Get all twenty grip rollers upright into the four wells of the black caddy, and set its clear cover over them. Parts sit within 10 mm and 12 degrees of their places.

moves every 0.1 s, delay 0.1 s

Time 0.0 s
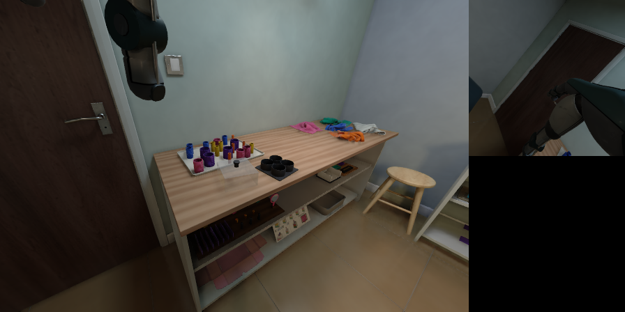C525 R477486281454588515420452537096t515488623i521606624m504606625e559535252

hold
R500499500
R500496500e500496500
R500493500e501492500
R500489500e501488499
R500485500e501485500
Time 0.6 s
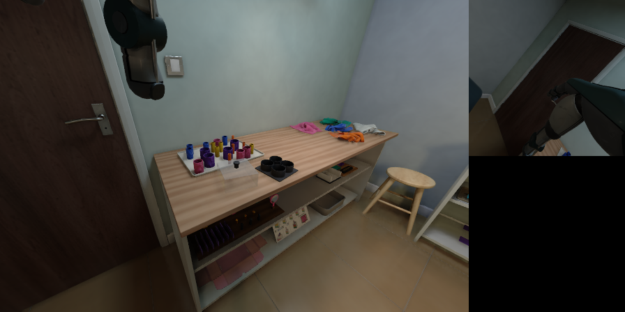C525 R477486281454588515420452537096t515488623i521606624m504606625e559534252

R500482500e501482500
R500479500e499480500
R500476500e496478502
R500473500e491477503
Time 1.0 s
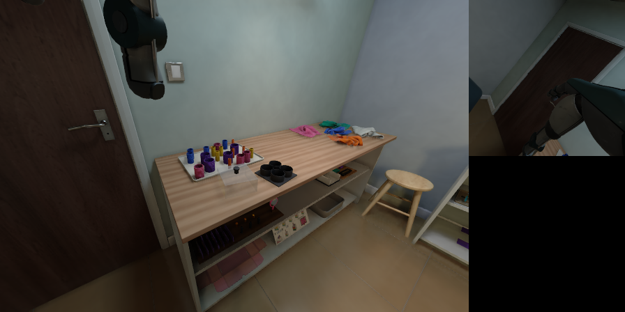C525 R476485281454588515420452537096t515488623i521606624m504606625e558533253

R500476500e495478502
R500479500e501479500
R501479500e501479500
R500478500e499479500
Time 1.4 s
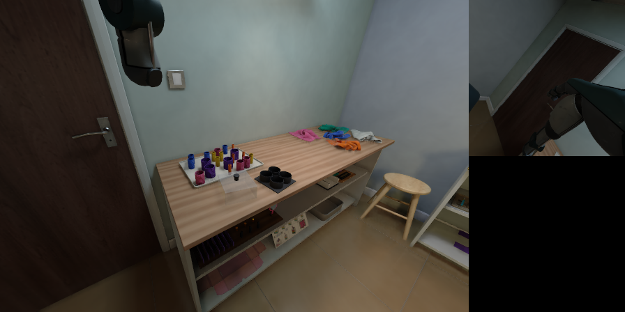C525 R476484281454588515420452537096t515488623i521606624m504606625e557533253

R500478500e499479500
R500480500e502479499
R500480500e501479499
R500480500e501479500
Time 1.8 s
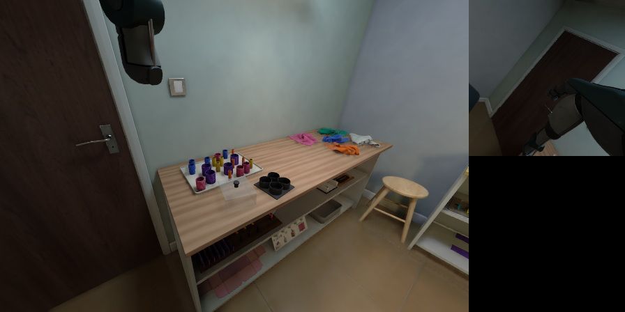C525 R477484281454588515420452537096t515488623i521606624m504606625e557533253

R500479500e499479500
R500479500e500479500
R500479500e501479499
R500478500e500479500
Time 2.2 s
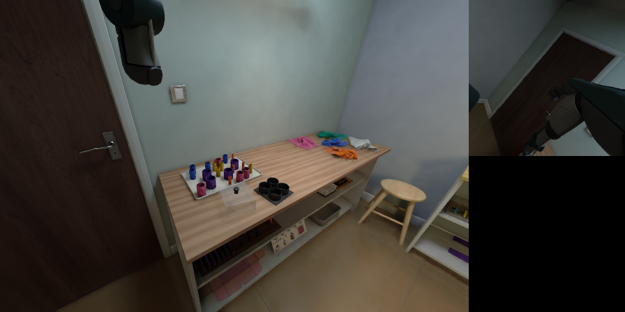C525 R476484281454588515420452537096t515488623i521606624m504606625e557534253

R501479500e500479500
R500480500e501480500
R500480500e501480499
R500480500e502479499
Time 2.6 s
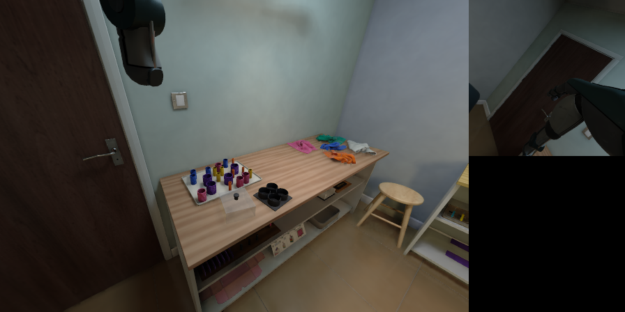C525 R477484281454588515420452537096t515488623i521606624m504606625e557533253

R500479500e501479500
R500477500e498478501
R500479500e500479500
R500479500e500479500
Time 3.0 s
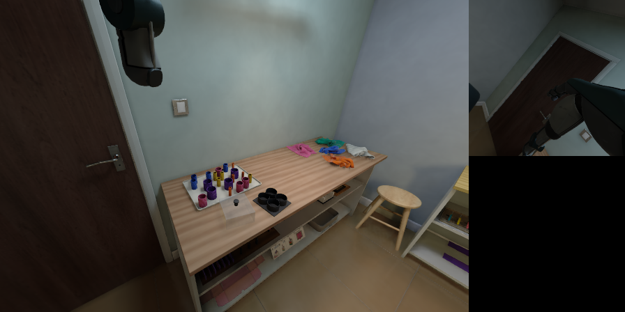C525 R477484281454588515420452537096t515488623i521606624m504606625e557534253

R501478500e500479500
R500478500e500479500
R500480500e501479500
R500480500e501480500
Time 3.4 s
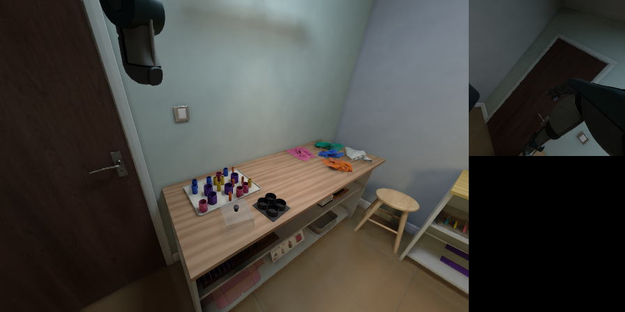C525 R477484281454588515420452537096t515488623i521606624m504606625e557533253

R500479500e500479500
R500479500e500479500
R500480500e501479499
R500480500e502479499
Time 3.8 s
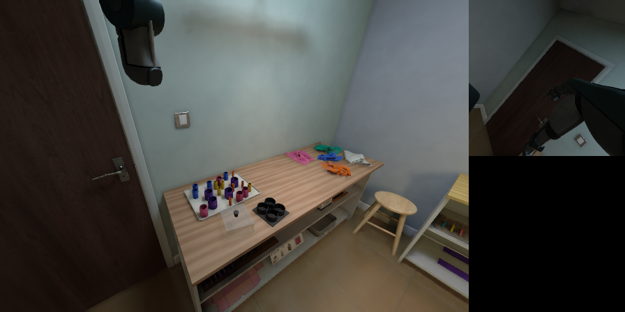C525 R477484281454588515420452537096t515488623i521606624m504606625e557533253

R500479500e500479500
R500479500e500479500
R500481500e503480499
R500485500e509481497
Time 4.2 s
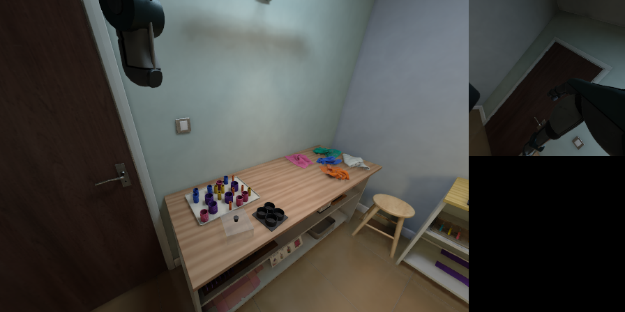C525 R476484281454588515420452537096t515488623i521606624m504606625e558533253

R501488500e508485497
R501492500e503491499
hold
hold
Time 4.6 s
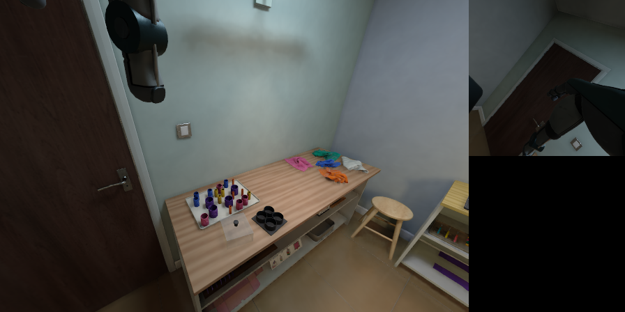C525 R477486281454588515420452537096t515488623i521606624m504606625e560535252

hold
R500499500
hold
hold
B505500503
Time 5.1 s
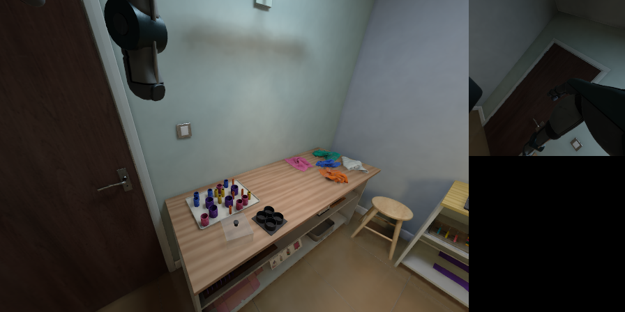C525 R477486281454588515420452537096t515488623i521606624m504606625e559535252

B518500510
B533501519
B546501527
B555501530
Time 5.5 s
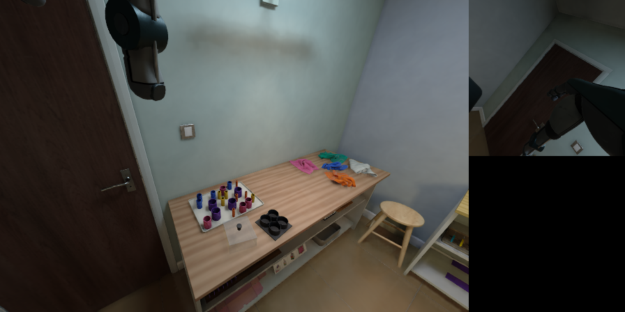C525 R477486281454588515420452537096t515488623i521606624m504606625e559535252

B558502532
B556502533
B548501527
B537501519
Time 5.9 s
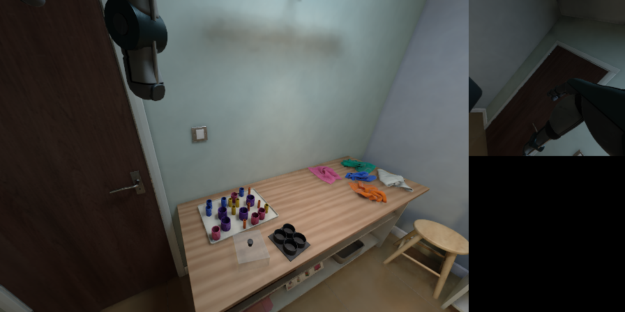C525 R476486281454588515420452537096t515488623i521606624m504606625e559535249

B522500512
hold
hold
hold
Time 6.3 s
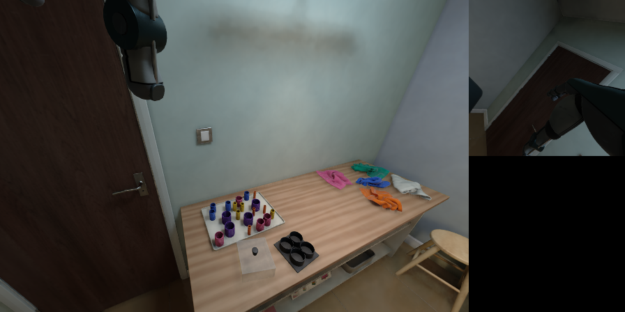C525 R476486281454588515420452537096t515488623i521606624m504606625e559535252

hold
hold
hold
hold
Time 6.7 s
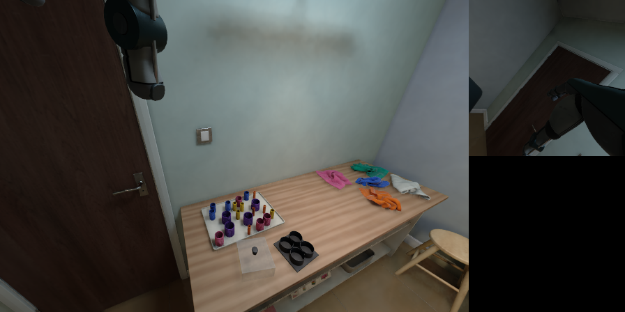C525 R476486281454588515420452537096t515488623i521606624m504606625e559535252

Ri499500500m500496500
Ri497500500m500476497
Ri496500500m501450480
Ri495500500m502446456
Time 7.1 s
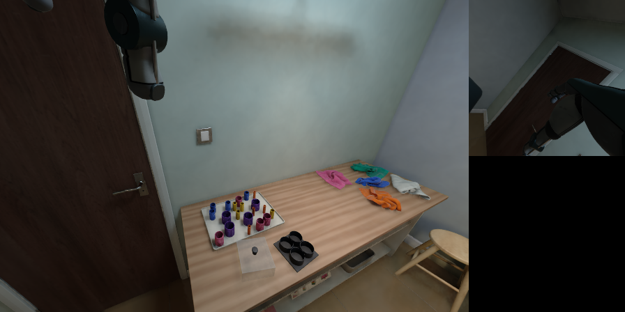C525 R476486281454588515420452537089t515488623i518605624m504578620e559535252

Rm502467457
Rm501488474
hold
Rm500499495
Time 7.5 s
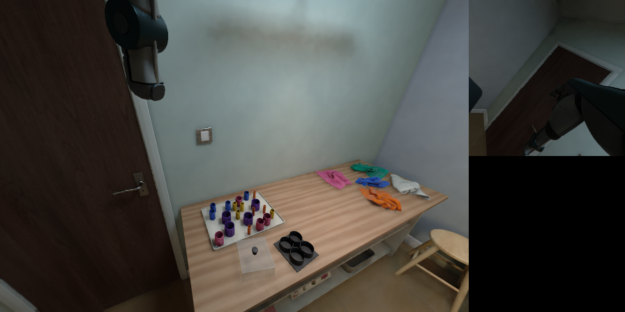C525 R477486281454588515420452537072t515488623i515605624m506544578e559535252

hold
hold
hold
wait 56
R494504505500501499500t500509502i500485502
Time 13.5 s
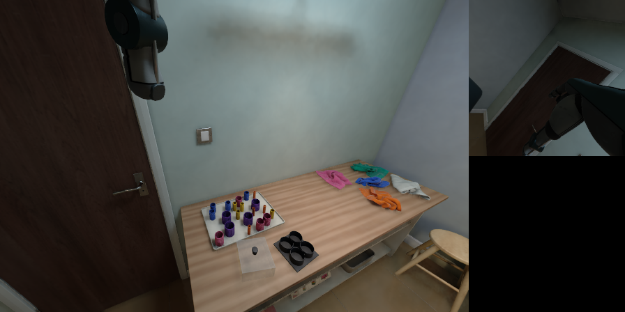C525 R476486281454588515420452537072t515488623i515605624m506544574e559535252

R487508512500502499500t500512502i500483502
R478516522499504497500t500513501i500486501
R472522530499506496500t500510500i500489500
R469527535499507496500t500509500i500490500
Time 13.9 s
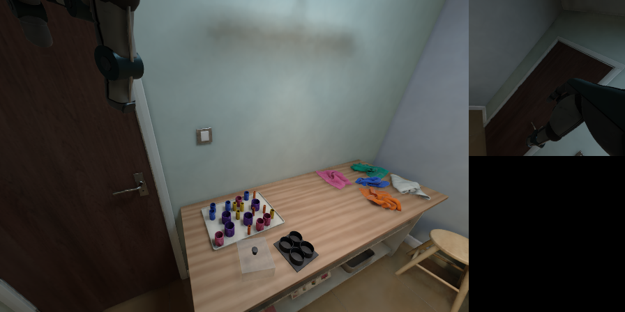C525 R468492289459590516420456542048t515502625i515586626m506544574e556534253

R471529537499507497500t500510500i500490500
R474531539499507496500t500510500i500489500
R477532540498507496500t500509500i500489500
R480534541498507496500t500509500i500494500
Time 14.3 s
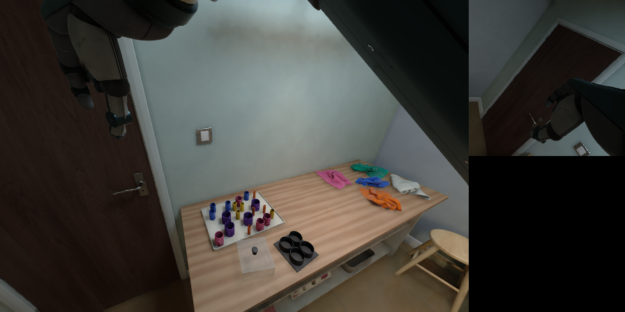C525 R457505306466592517423462551030t515514625i515573626m506544574e551534254

R483535540499507496500t500509500i500496500
R486536540499506497500t500500499i500496499
R489537541499506497500t501510498i502486497m500500498
R492539541498507496500t500504499i500496499m500500499
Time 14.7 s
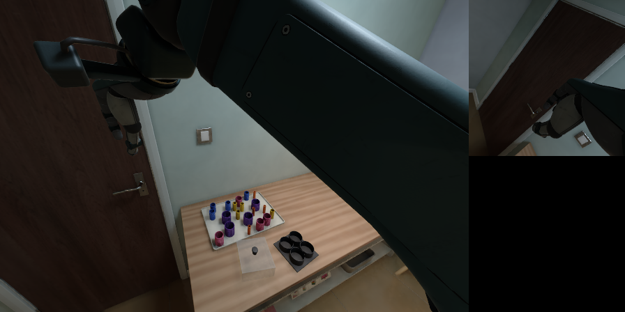C525 R451519320471594518425467558021t515520624i515568625m506544574e547533256

R495539540498507496500t501513498i501491498m500500498
R497540539498506497500t499500501i498508502m500500501
R500541538498506497500i499508501
R503542537498506497500i499508501
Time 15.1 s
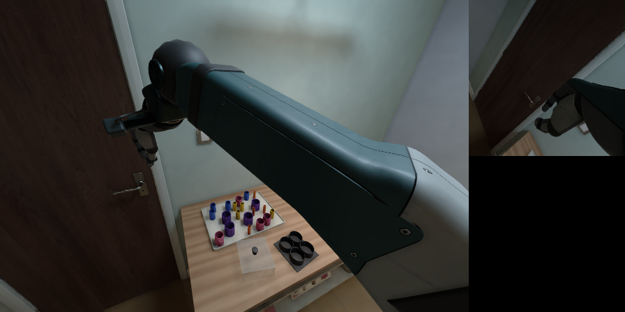C525 R449536337478596517430473566011t516528624i516564625m506544573e543533259

R505543537498506497500
R508544536498506497500
R511544534498506497500
R513544532497506497500
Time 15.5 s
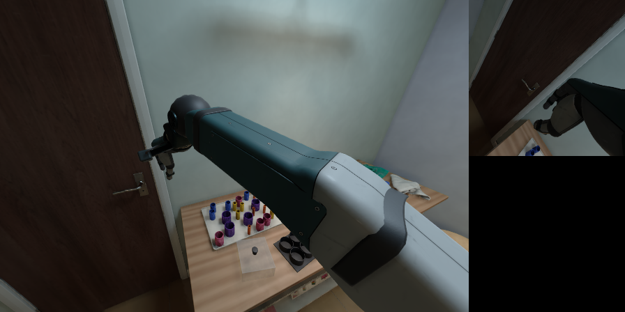C525 R451557353485598515435479573017t515525625i515569625m506544574e539533263

R515545531497506497500
R517546530497506497500
R519545528497506497500
R522545525497506497500
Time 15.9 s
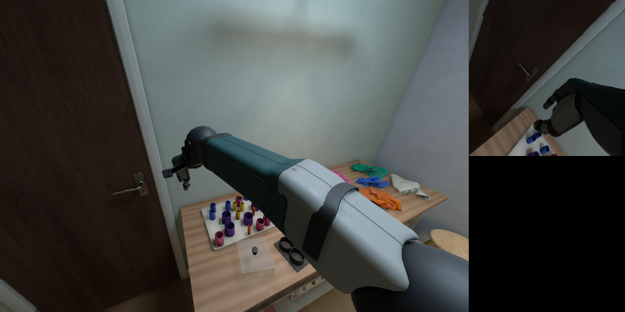C525 R457575364490599511441485579017t515525625i515569625m506544574e537534267

R524546524498506498500
R525546521498506498500
R526546519497506497500
R528546517496506497500
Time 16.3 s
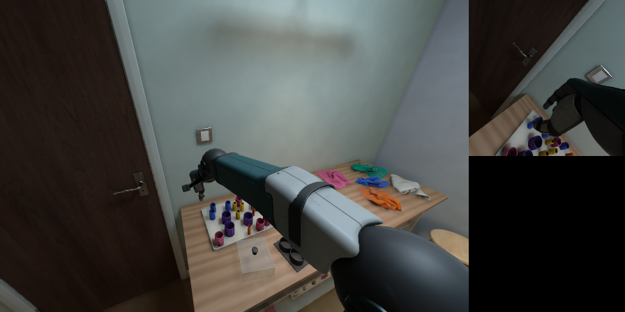C525 R468597374495600507449491585017t515525625i515569625m506544574e535535273

R529544515497506498500
R526537511498505498500
R521529507498504498500
R514518504
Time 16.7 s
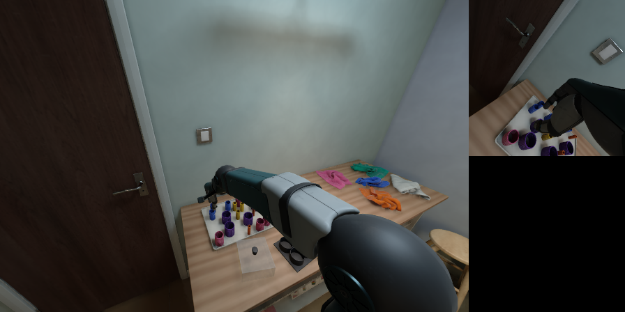C525 R478613379498600503455496589017t515525625i515569625m506544574e534536277

R508510502499501499500
hold
R502501501
hold
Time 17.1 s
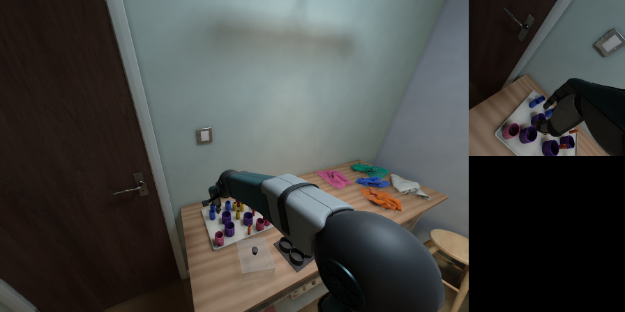C525 R480616379499600503456497590017t515525625i515569625m506544574e534536278

hold
hold
R506504502500502501500
R514510505500504501500
R525519510500506500500
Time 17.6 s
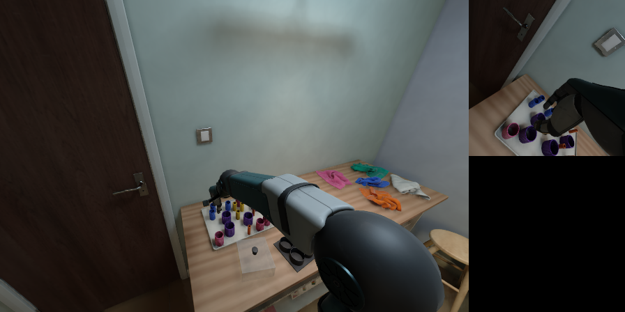C525 R482617380498600503458497591017t515525625i515569625m506544574e534536279

R534526514500507500500
R540530517500509500500
R542531517500509500500
R542533517501509500500
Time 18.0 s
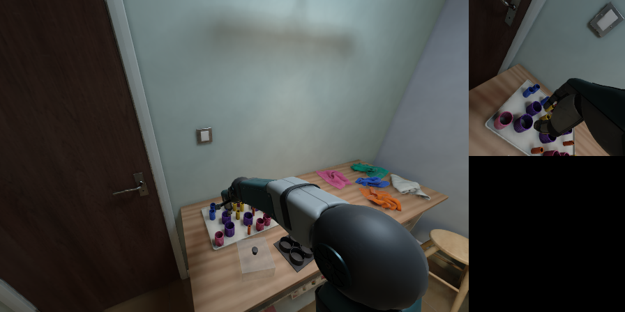C525 R494627385499600502467497594017t515525625i515569625m506544574e535537282

R542534517501509500500
R540535516500508500500
R537535514500507499500
R529533511500506500500
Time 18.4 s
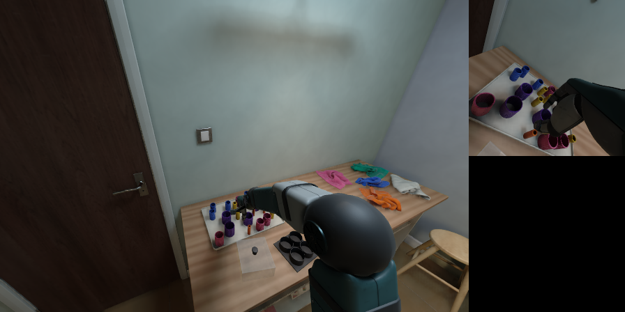C525 R511641392499600503479497598017t515525625i515569625m506544574e537540291

R519528507500504500500
R510519504
R504510501
R502504500
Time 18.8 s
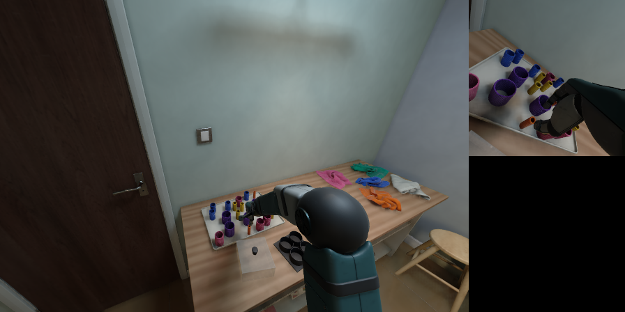C525 R519653395499600503485497599017t515525625i515569625m506544574e537544299

hold
hold
hold
hold
R500508501
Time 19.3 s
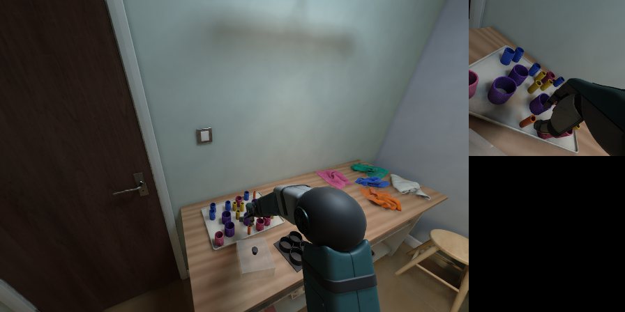C525 R520654395500600503485497599017t515525625i515569625m506544574e538544300

R500516501
R500523501
R500525501
R500521500
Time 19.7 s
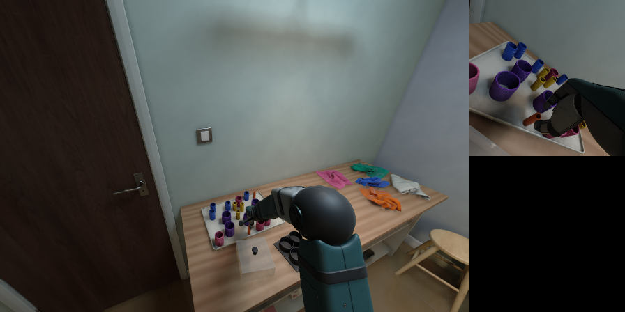C525 R520661395500600503485497599017t515525625i515569625m506544574e537546304

R500513500
R500506500
hold
R500500500
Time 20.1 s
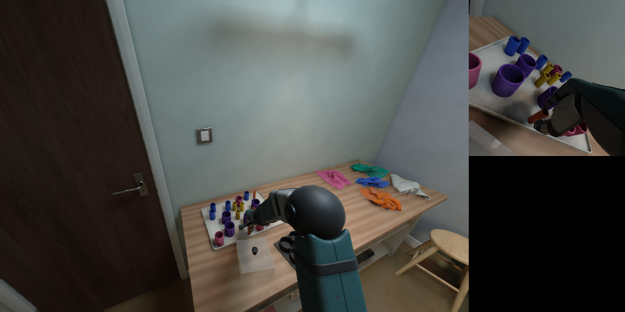C525 R520666395500600503485497599017t515525625i515569625m506544574e536549308

hold
Rt500507500i500496500
hold
Rt500506500i500495500
Rt500506500i500495500
Rt500505500i500495500
